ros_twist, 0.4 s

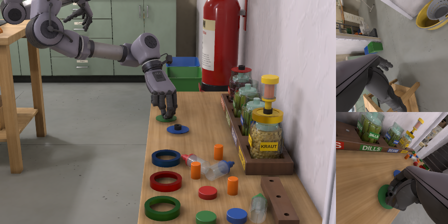R 272 -471 21, 0 0 -100, 3 -100 0, 15, tips 15 32 124, 22 62 125, 5 61 125, -11 40 66, -27 38 59. L 274 436 180, -48 48 -73, -87 -29 39, 96, tips 15 12 123, 26 -105 124, 5 -106 125, -16 -106 122, -40 -102 103. Base. Camera -376 -1706 507, 44 84 -33, 88 -47 0

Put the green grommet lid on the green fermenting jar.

right_twist: {linear: {x: 0.003, y: -0.004, z: 0.049}, angular: {x: 0.00, y: 0.00, z: 0.00}}
right_gripper: {position: 0.000}
right_thumb: {thumb_x: 0.009, thumb_y: 0.063, thumb_z: -0.038}
right_index: {index_x: -0.004, index_y: -0.037, index_z: -0.014}
right_middle: {middle_x: 0.000, middle_y: -0.033, middle_z: -0.019}
right_ring: {ring_x: 0.001, ring_y: 0.000, ring_z: -0.011}
right_little: {little_x: 0.001, little_y: 0.000, little_z: -0.008}
left_twist: {linear: {x: 0.000, y: 0.000, z: 0.000}, angular: {x: 0.00, y: 0.00, z: 0.00}}
left_gripper: {position: 0.096}
left_thumb: {thumb_x: 0.000, thumb_y: 0.000, thumb_z: 0.000}
left_index: {index_x: 0.000, index_y: 0.000, index_z: 0.000}
left_middle: {middle_x: 0.000, middle_y: 0.000, middle_z: 0.000}
left_ring: {ring_x: 0.000, ring_y: 0.000, ring_z: 0.000}
left_little: {little_x: 0.000, little_y: 0.000, little_z: 0.000}
cmd_vel: {linear: {x: 0.000, y: 0.000}, angular: {z: 0.000}}
